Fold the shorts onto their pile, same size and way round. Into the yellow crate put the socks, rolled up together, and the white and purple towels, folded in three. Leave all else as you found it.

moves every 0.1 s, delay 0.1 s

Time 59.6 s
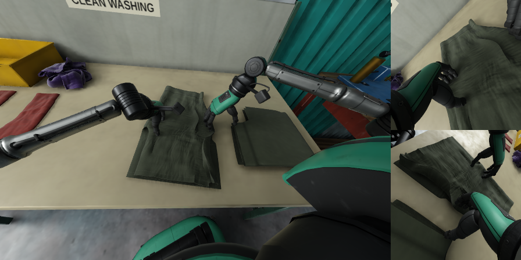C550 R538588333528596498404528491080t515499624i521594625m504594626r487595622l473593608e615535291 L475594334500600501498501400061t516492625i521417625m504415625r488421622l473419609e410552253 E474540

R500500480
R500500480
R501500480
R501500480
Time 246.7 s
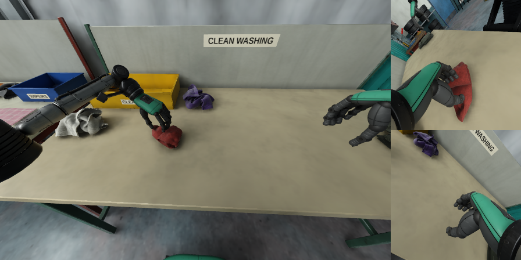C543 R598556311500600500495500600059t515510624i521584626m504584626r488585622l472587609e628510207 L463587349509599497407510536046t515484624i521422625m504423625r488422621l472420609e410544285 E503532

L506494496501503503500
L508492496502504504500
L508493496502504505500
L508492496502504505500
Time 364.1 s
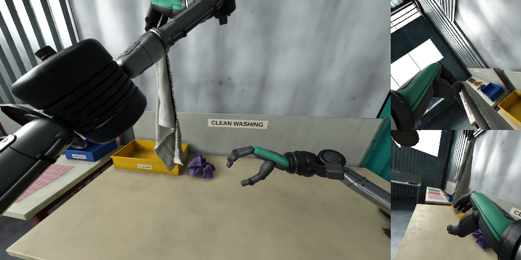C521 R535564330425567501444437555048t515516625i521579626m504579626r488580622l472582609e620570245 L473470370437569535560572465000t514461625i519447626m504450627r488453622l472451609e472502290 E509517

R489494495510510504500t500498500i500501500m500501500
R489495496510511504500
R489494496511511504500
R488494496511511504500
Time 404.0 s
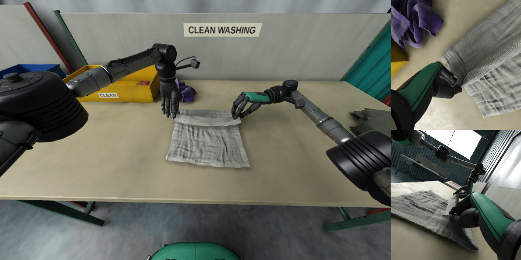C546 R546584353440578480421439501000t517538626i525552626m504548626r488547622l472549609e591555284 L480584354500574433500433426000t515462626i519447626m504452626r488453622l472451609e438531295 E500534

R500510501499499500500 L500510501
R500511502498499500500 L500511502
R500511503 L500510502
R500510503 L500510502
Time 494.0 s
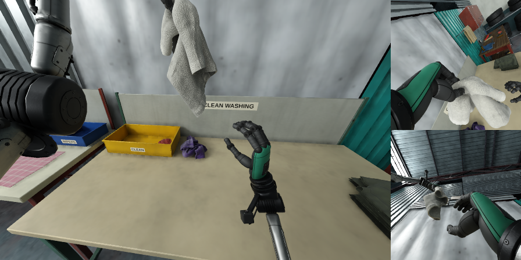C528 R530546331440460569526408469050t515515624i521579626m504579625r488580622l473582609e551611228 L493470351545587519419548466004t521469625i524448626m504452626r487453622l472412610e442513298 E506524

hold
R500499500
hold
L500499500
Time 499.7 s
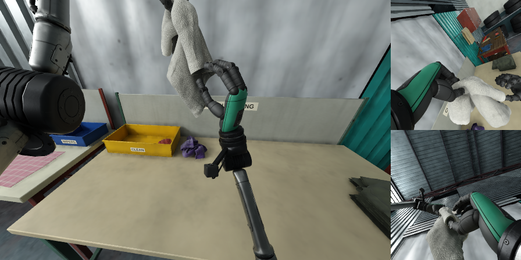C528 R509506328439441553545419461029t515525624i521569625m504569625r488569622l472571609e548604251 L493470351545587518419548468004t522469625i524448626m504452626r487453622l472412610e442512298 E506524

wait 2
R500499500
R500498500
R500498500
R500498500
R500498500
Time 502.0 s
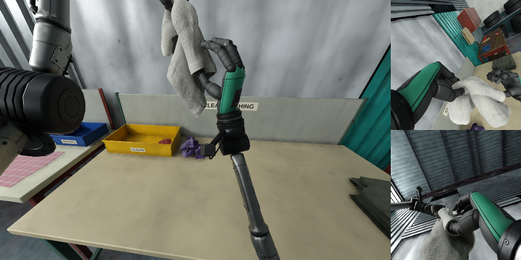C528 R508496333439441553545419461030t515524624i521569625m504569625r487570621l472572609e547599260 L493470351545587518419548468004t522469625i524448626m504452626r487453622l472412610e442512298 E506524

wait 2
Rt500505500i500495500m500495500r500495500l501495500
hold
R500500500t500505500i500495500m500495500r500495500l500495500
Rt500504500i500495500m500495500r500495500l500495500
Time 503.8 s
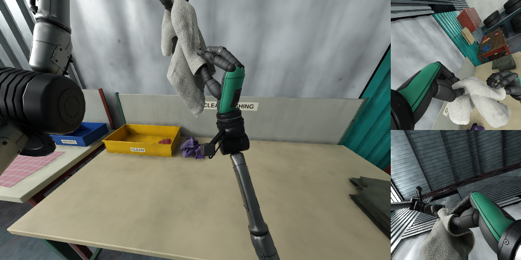C528 R508496333439441553545419461000t515537626i522551626m504550627r487549622l472550609e547599260 L493470351545587518419548468004t522469625i524448626m504452626r487453622l472412610e442512298 E506524

Rt502524491i498486495m501493496
Rt503526490i498486494
R499500500
R499501500
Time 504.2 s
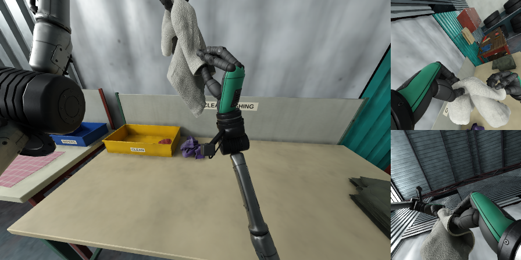C528 R508496333439441553545419461000t514538625i521550625m504549626r487547622l472549609e547599260 L493470351545587518419548468004t522469625i524448626m504452626r487453622l472412610e442512298 E506524

R499501500
R499501500
R499501500
R499502500
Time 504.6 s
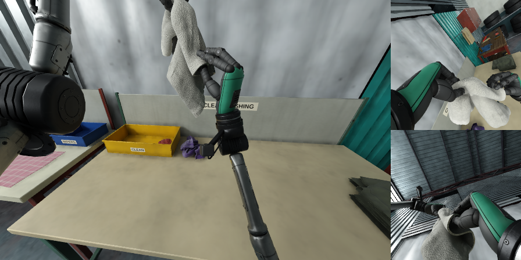C528 R507496333439441553545419461000t513539625i519551626m504549626r487547622l472549609e546599260 L493470351545587518419548468004t522469625i524448626m504452626r487453622l472412610e442512298 E506524

hold
R500501501
hold
R500500500
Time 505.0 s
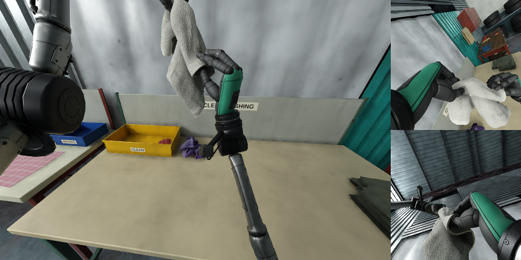C528 R507497333439441553545419461000t513539625i519551626m504549626r487547622l472549609e546599260 L493470351545587518419548468004t522469625i524448626m504452626r487453622l472412610e442512298 E506524

hold
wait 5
R502499500499500498500 L500500500
R503498500497500497500 L500501501501500499500
R506496500496500495500 L500502502501500498500
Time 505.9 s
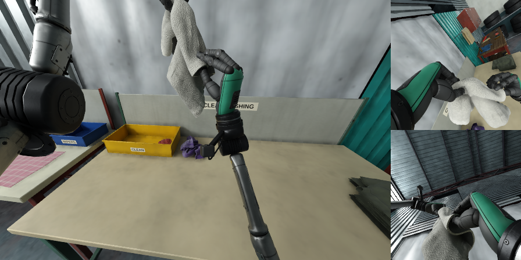C528 R507497333438442554543418462000t513539625i519551626m504549626r487547622l472549609e547599260 L493470351545587518419549468004t522469625i524448626m504452626r487453622l472412610e442512298 E506524

R507495500494500493500 L500503502501500497500
R509493501493500492500 L500503503501500497500
R509493501492500491500 L500504503501500497500
R510493501492500491500 L500505503501501496500
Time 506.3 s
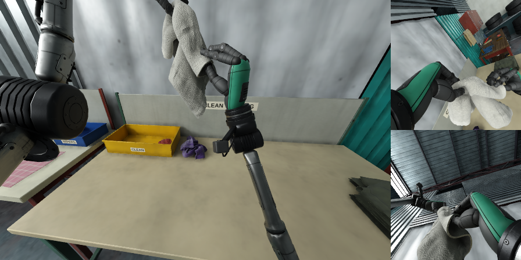C528 R510495334433454558535411470000t513539625i519551626m504549626r487547622l472549609e556599262 L493472353548585519421552469004t522469625i524448626m504452626r487453622l472412610e441515299 E506524

R509492501492500491500 L500505503501501496500
R508492501492500491500 L500505503502500496500
R508492501492500490500 L500504503502500496500
R508492502492500490500 L500505503501500496500
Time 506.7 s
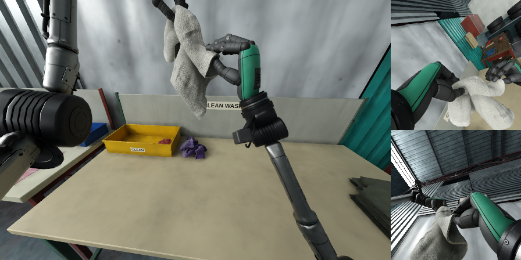C528 R513493335428470562523405480000t513539625i519551626m504549626r487547622l472549609e574594266 L493474354553582521423557470004t522469625i524448626m504452626r487453622l472412610e440520301 E506524

R507492502492500491500 L500505502501500497500e495510502
R507492502492500491500 L500506501501500497500
R506492501492500490500 L499505501501500496500
R505491502492500490500e551446497 L499505501501501496500
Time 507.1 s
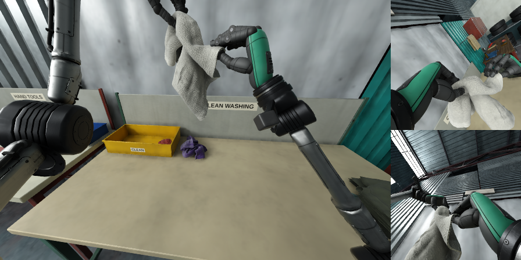C528 R516490336425487565510401491000t513539625i519551626m504549626r487547622l472549609e594582269 L493476355557579522426561471004t521469625i524448626m504452626r487453622l472412610e438525301 E506524

R505491502492500491500e545442494 L500505501502501496500
R505491503492500491500 L500505501502500496500
R503492503491500490500 L500505500501500496500
R502492503491500490500 L499505500501500496500
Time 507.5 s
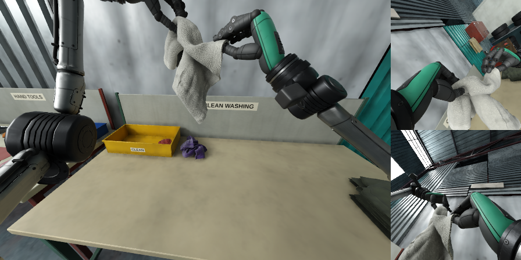C528 R518488337424504565497400502000t513539625i519551626m504549626r487547622l472549609e611559267 L494478356561576524430566472004t521469625i524448626m504452626r487453622l472412610e438530302 E506524

R502491502492500490500 L499506500501500497500
R502491503492500490500 L499506499502500497500
R502491503492501490500 L500506499502500496500
R502491503491501491500 L500506499501501496500
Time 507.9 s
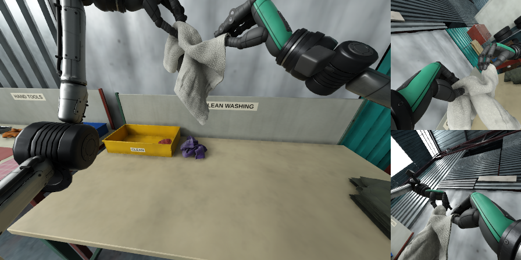C528 R519485339426521564484402514000t513539625i519551626m504549626r487547622l472549609e620534260 L494480356564572526433569474004t521469625i523448626m504452626r487453622l472412610e437536303 E506524

R501491503491501491500 L501506499501501496500
R501490504492501490500 L501506499502500496500
R501490504492501490500 L501506499502500497500
R501490504492502490500 L501506499501500497500
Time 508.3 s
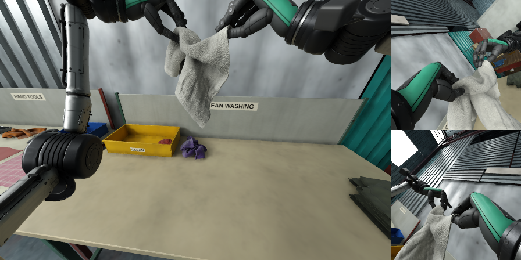C528 R520482340430537561472407525000t513539625i519551626m504550626r487547622l472549609e620513252 L494483356568568527437573475004t521469625i523448626m504452626r487453622l472412610e437542303 E506524

R501490504492502490500 L502506499501500496500
R501490504492501490500 L502506498501500496500
R501490504491501490500e483474493 L502507498501500496500
R500490504491501491500e483478497 L503507498501501496500
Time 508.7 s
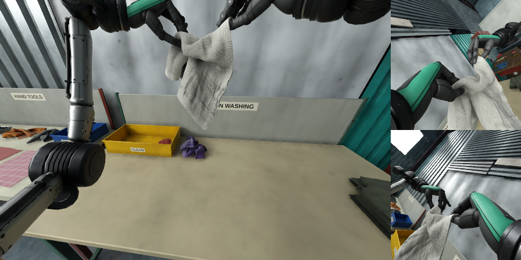C528 R520478342437553557461415536000t513539625i519551626m504550626r487547622l472549609e614498246 L495485355571564528440577476003t521469625i523448626m504452626r487453622l472412610e437547302 E506524

R500490505492501491500e484482500 L503507498502501496500
R500489504492501491500e484484503 L503507498502500497500
R500490504492501490500e484488506 L503507497501500497500
R499489504492501491500e483490509 L503506497501500496500
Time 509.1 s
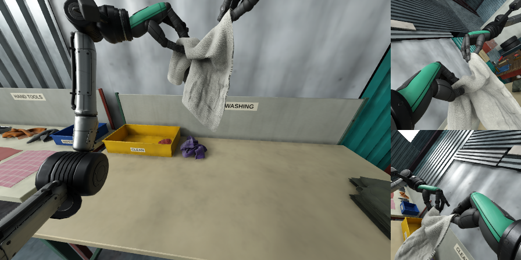C528 R521475343445567550451426546000t513539625i519551626m504550626r487547622l472549609e607490246 L496489355574560530444580478003t521469625i523448626m504452626r487453622l472412610e438553301 E506524

R499490505492501491500e482491512 L503507497501500496500
R499490505493501492500e483492512 L503507497502500497500
R499491504494501492500e483493511 L503506497502500497500
R499493503495501494500e486495509 L502505497
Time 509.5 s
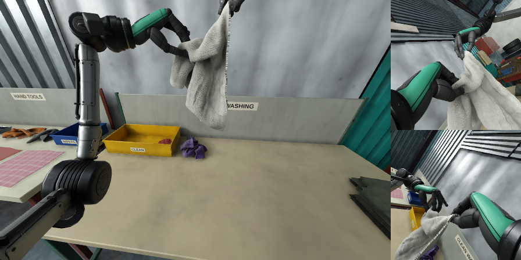C528 R521471345455578543443438554000t513539625i519551626m504550626r487547622l472549609e600486250 L498491353577556531448583480003t521468625i523448626m504452626r487453622l472412610e438558300 E506524

R499495502496501496500e490497508 L501503498500501498500
R500497500498500498500e495498504 L501501499
hold
hold
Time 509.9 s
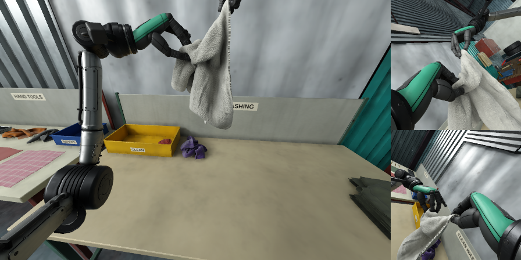C528 R521470346459583539440444557000t513539625i519551626m504550626r487547622l472549609e596485253 L498493353579554530450584480003t521468625i523448626m504452626r487453622l472412610e439561299 E506524

hold
hold
L499502499t497472489i496516493m501506496r500499500
L499504499t496486495i498503498m500494499r498489502l499500500
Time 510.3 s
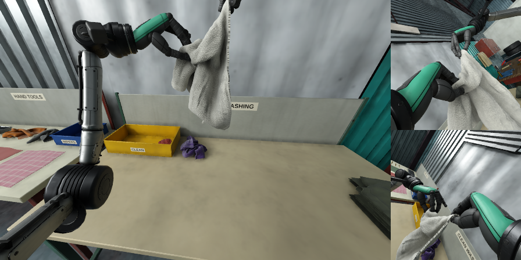C528 R521470346459582539440443557000t513539625i519551626m504550626r487547622l472549609e596485253 L498492353579554530450584480003t521468625i523448626m504452626r488453622l472412610e439561299 E506524

L500505500t494505499i500484501m500482501r498478501l500506500
L500504500t494515499i500477500m500474500r498474500l500507500
L500504500t495519500i498480499m500479500r500481500l502507500
L500504500t498513500i498486498m500485499r501493499l500499499
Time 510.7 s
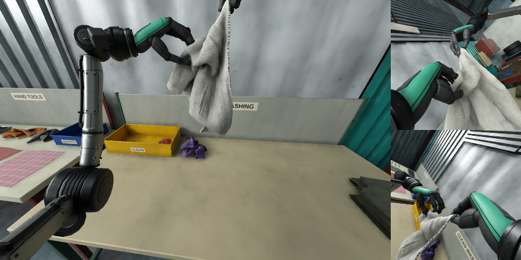C528 R521470346459582539441443557000t513539625i519551626m504550626r487547622l472549609e596485253 L498495353579554530450584480030t516476624i523431627m504432626r486430623l472418610e439563299 E506524

L500505500t500505500i498495499m500494500r501495499l500499499
L500505499t501500500m500498500r501496499l500501499
Lt500499500
Lt500499500
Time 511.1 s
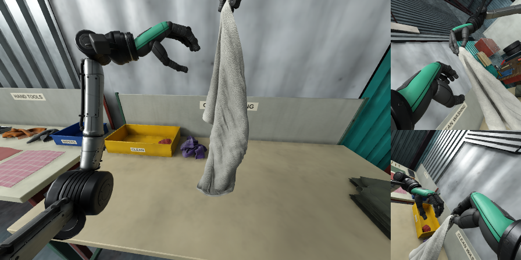C528 R521470346459582539441443557000t513539625i519551626m504550626r487547622l472549609e596485253 L498497353579554530450584480047t515484624i521422625m504422626r487423622l472419609e439565298 E506524

hold
hold
L494499499
L487498497500499501500
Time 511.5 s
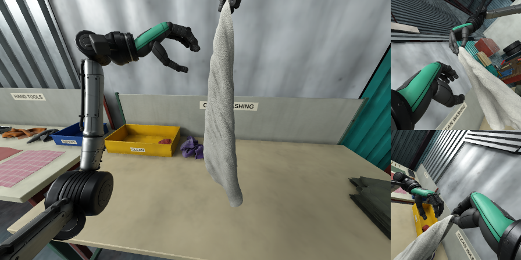C528 R521470346459582539441443557000t513539625i519551626m504550626r487547622l472549609e596485253 L498497353579554530450584480046t515484624i520423626m504422626r487422622l472420609e439565298 E506524

L478497495
L473496493500500502500
L470497492499500502500
L469498491499500502500
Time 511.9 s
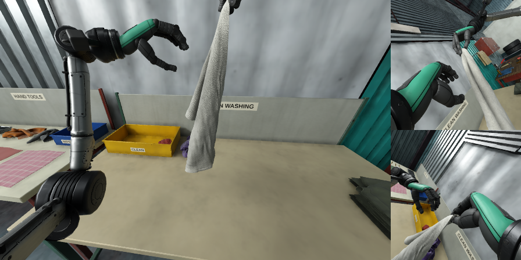C528 R521470346459582539441443557000t513539625i519551626m504550626r487547622l472549609e596485253 L489495351577555531449583480046t515484624i520423626m504422626r487422622l472420609e435564298 E506524

R500500500 L472499490
L476501490501500499500
L478508489503499494500
L479516488504498489500
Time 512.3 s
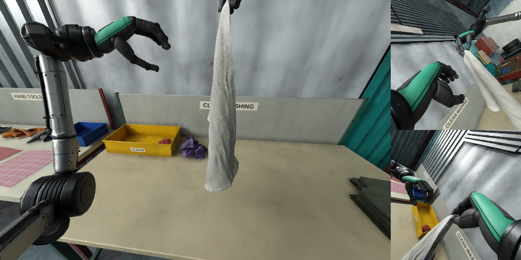C528 R521470346459582539441443557000t513539625i519551626m504550626r487547622l472549609e596485253 L478495347578555532449584480046t515484624i520423626m504422626r487422622l472420609e429565296 E506524

L480524488505497487500
L482530488506497486500
L484536488506497486500
L487539489506497486500e516548461
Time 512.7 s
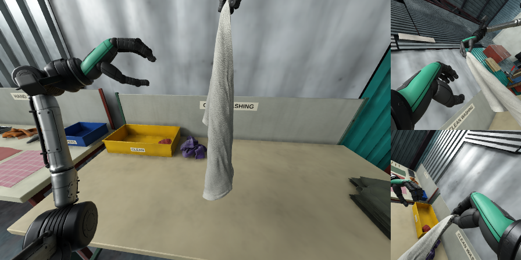C528 R521470346459582539441443557000t513539625i519551626m504550626r487547622l472549609e596485253 L470505342584537539466593485046t515484624i520423626m504422626r487422622l472420609e430581287 E506524

L490539490506497487500e509543456
L494538492506497487500e506537453
L497535493506497486500e508531454
L500534495507497486500e511525456
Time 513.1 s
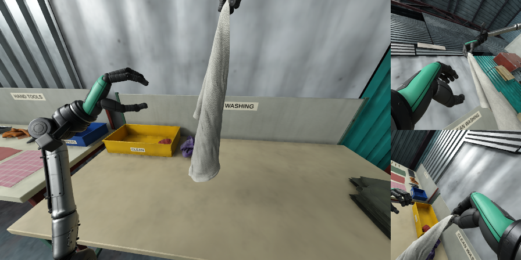C528 R521470346459582539441443557000t513539625i519551626m504550626r487547622l472549609e596485253 L467520338587517546485599493046t515484624i520423626m504422626r487422622l472420609e435599270 E506524

L502533495508498487500e514521460
L504533496508498487500e517516463
L505534496507497487500e520513466
L506534497507497487500e521510470
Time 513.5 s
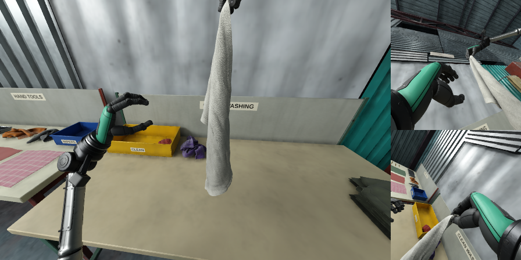C528 R521470346459582539441443557000t513539625i519551626m504550626r487547622l472549609e596485253 L468533336587495550504600503046t515484624i520423626m504422626r487422622l472420609e441608253 E506524

L507532497507497488500e521507476
L508528498506497489500e519504482
L508522499505498492500e515501488
L507516500504499495500e510500493
